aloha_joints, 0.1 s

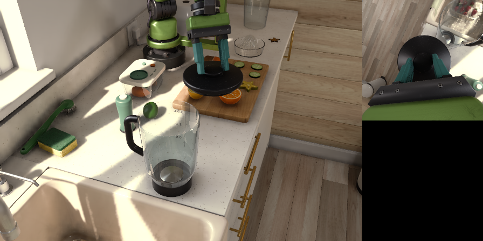R joints -49 24 -17 80 -6 58 160, 450 332 256, 39 27 -88, 57 -82 0, 50. Camera 1209 553 689, -74 -30 -60, -36 93 -2
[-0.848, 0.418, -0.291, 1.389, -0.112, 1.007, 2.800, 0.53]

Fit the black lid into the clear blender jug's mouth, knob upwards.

[-0.783, 0.494, -0.311, 1.204, -0.124, 1.132, 2.754, 0.43]
